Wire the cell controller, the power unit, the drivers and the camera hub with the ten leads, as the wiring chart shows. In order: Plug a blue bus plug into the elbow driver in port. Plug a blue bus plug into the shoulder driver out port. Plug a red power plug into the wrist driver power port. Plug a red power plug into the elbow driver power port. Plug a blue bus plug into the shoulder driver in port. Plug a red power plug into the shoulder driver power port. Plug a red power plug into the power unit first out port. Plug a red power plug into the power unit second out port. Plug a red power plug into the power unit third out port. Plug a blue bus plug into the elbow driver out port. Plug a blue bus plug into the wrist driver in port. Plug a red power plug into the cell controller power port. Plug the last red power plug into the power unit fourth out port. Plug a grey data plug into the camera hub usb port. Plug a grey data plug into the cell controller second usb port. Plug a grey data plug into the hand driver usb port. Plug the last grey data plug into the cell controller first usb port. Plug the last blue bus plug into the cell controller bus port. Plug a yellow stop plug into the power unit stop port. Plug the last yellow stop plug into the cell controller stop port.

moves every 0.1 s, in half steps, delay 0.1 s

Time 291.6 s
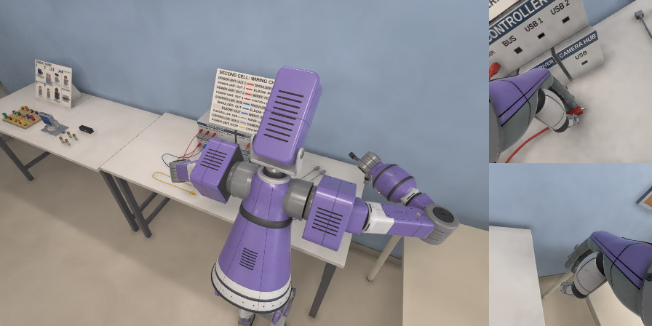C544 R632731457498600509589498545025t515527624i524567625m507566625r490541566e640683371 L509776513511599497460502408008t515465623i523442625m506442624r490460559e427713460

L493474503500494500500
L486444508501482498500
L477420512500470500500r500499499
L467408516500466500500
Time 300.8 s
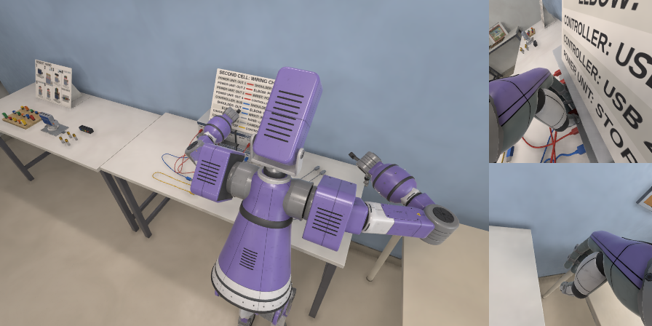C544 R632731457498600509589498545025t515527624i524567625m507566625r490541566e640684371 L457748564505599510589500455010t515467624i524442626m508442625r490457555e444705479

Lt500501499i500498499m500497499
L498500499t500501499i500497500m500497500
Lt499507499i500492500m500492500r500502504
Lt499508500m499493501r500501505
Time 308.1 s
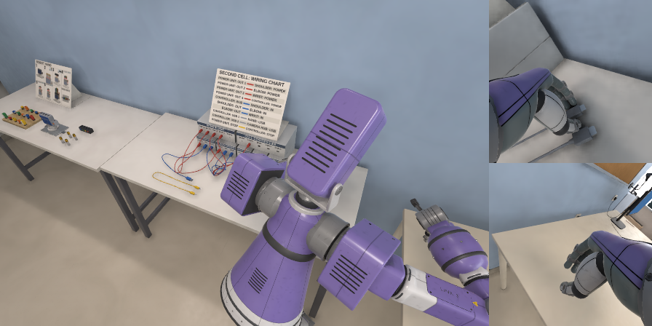C544 R667731388501600509599498511025t515527624i524567625m507566625r490541566e644683304 L592776526507599508562502422027t515474624i523432625m506432625r490460566e545710459

hold
hold
Lt500495500i500506500m500505500
Li500510500m500510500
Lt500494500i500505500m500505500
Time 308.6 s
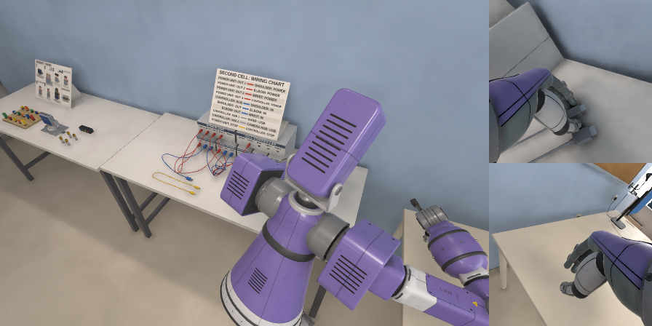C544 R667731388501600509599498511025t515527624i524567625m507566625r490541566e644683304 L592776526507599509562502422023t515473625i524435626m506435625r490460566e545710459

Lt500495500i500506500m500505500
Lt500499500i500501500m500501500
Lt501491497i499505498m500504498r500500499
Lt502483494i499508496m499508496r500500497
Lt503478492i498511496m499510496
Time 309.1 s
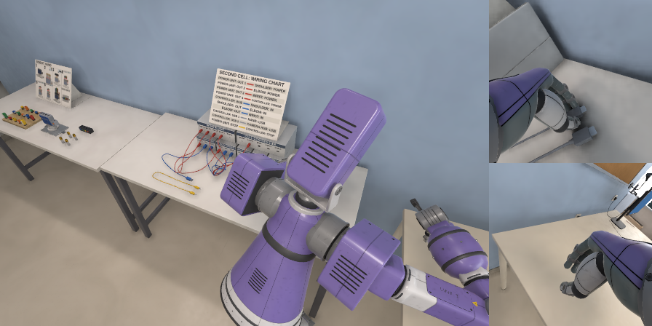C544 R667731388501600509599498511025t515527624i524567625m507566625r490541566e644683304 L592776526507599509562502422013t515469624i523441625m507440625r490460565e545710459

Lm499509496r500500497
L500496500r500500497
L498486499t502480493m500509496
L489462491500496500500r500500497
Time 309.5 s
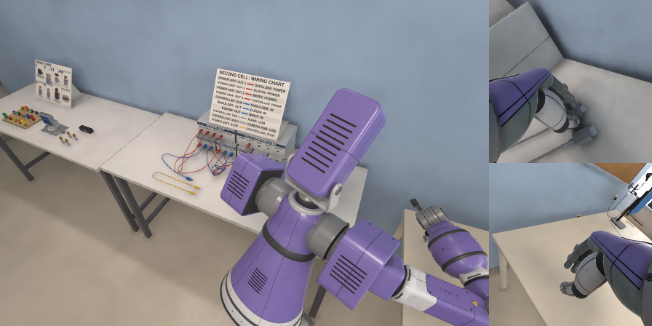C544 R667731388501600509599498511025t515527624i524567625m507566625r490541566e644683304 L592775526507599509562502422012t515468624i523441625m506441625r490459561e543710459

L476436478500490500500
L460426462500486500500r500499497
L446436447498482499500e427520521
L444460446498482499500e439518513
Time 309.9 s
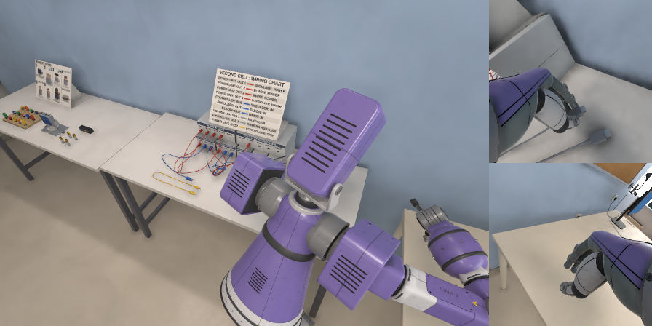C544 R667731388501600510599498511025t515527624i524567625m507566625r490541566e644683304 L586762520507599510568502426012t515468624i523441625m507441625r490459558e530715464

L457484456497482501500r500499498e461516503
L474498473499486502500
L488502488
hold
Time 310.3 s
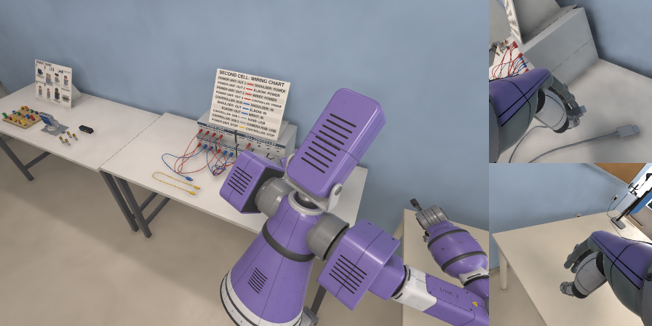C544 R667731388501600509599498511025t515527624i524567625m507566625r490541566e644683304 L578759512506599510575502434012t515468624i523441625m507441625r490458556e524717464

hold
hold
B496499500
B485494499
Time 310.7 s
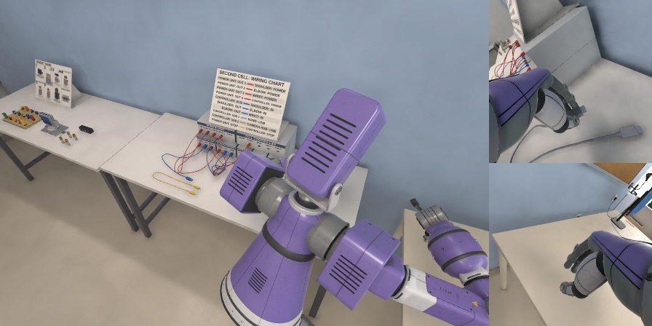C544 R667731388501600509599498511025t515527624i524567625m507566625r490541566e643683304 L578759512506599510575502434012t515468624i523441625m507441625r490458556e524717463

B473488498
L498494492500500500500 B467485497
B472488498
B485494499
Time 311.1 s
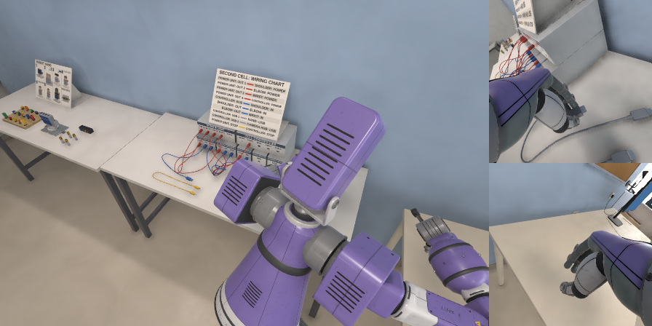C544 R662731373501600510599498510025t515527624i524567625m507566625r490541566e638683291 L574758498506599510575502434012t515468624i523441625m507441625r490458556e520717451

hold
hold
hold
hold
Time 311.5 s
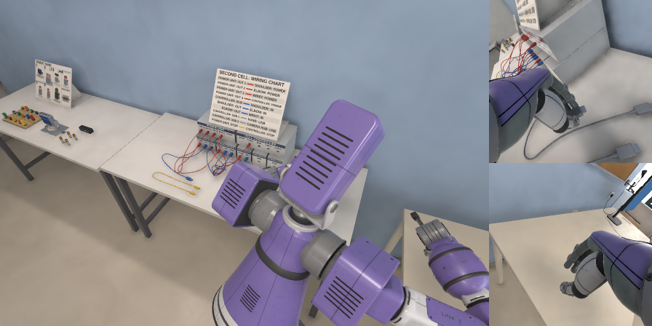C544 R662731374501600509599498510025t515527624i524567625m507566625r490541566e638683291 L574759499506599509575502434012t515468624i523441625m507441625r490458556e519717451

hold
hold
hold
L491498504500498500500
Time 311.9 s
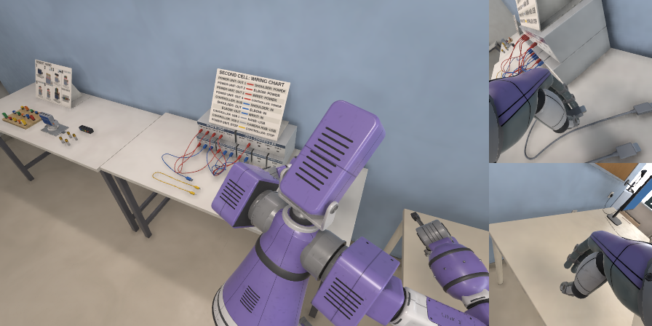C544 R662731374501600509599498510025t515527624i524567625m507566625r490541566e638683290 L574759498506599510575502434012t515468624i523441625m507441625r490458556e519717451

L475494506500496500500
L447486515500494500500
L420482525500492500500e428490523
L405478530500492500500e413476529
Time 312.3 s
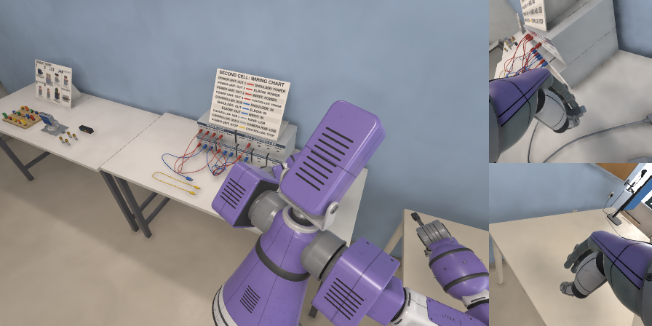C544 R662731374501600510599498510025t515527624i524567625m507566625r490541566e638683290 L563756501505599510578502437012t515468624i523441625m507441625r490458556e510716453

L405478527500494500500e413474525
L406478525500494500500e416478515
L405480523497492501500
L404480524497492501500
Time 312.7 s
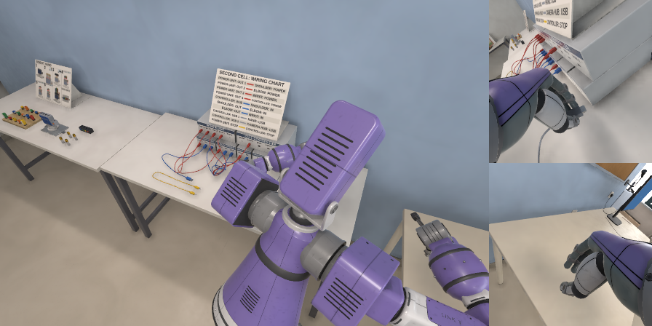C544 R661731374501600510599498510025t515527624i524567625m507566625r490541566e638683290 L543752507505599510581502441012t515468624i523441625m507441625r490458556e492712457

L402482521500492500500
L402486512500490500500
L411494501499486502500
L454524480499482502500
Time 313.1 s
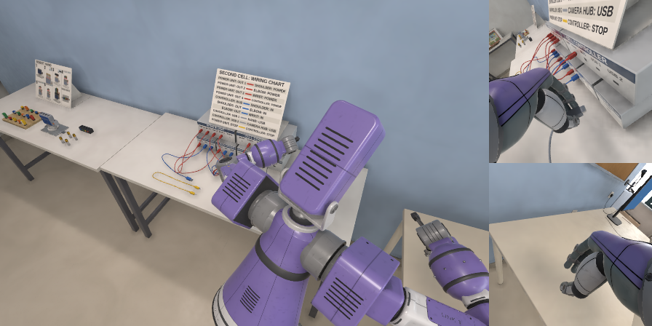C544 R661731374501600510599498510025t515527624i524567625m507566625r490541566e638683290 L522749509504599510585502447012t515468624i523441625m507441625r490458556e476707456

L499554462500480500500e506524490
L520562470500484500500e524530491
L518550490499492502500e525524494
L510530499499496502500
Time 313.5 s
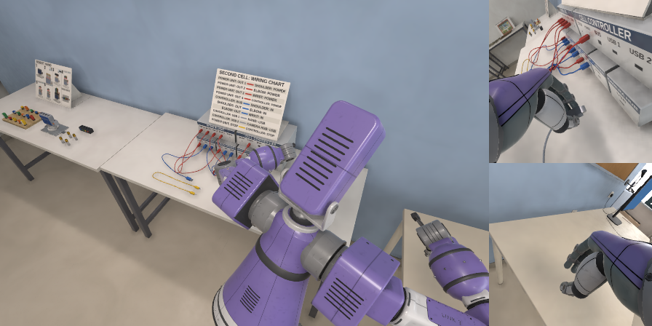C544 R662731374501600509599498510025t515527624i524567625m507566625r490541566e638683290 L523760504503599511590502457012t515468624i523441625m507441625r490458556e478712453

hold
hold
hold
L511500525501500498500
L520500549500500496500
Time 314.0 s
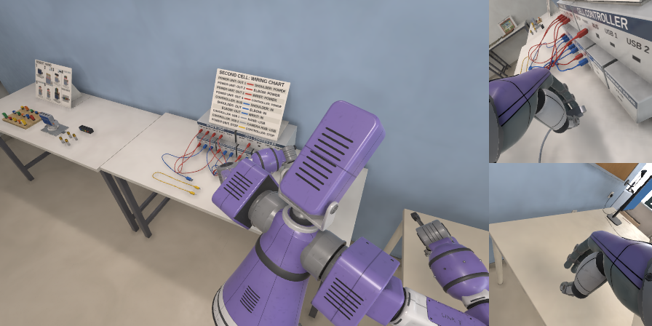C544 R661731374501600509599498510025t515527624i524567625m507566625r490541566e638683290 L524761504503599511591502458012t515468624i523441625m507441625r490458556e481713454

L526500558500500496500
L524500554502500497500
L518504541502500497500
L512510526
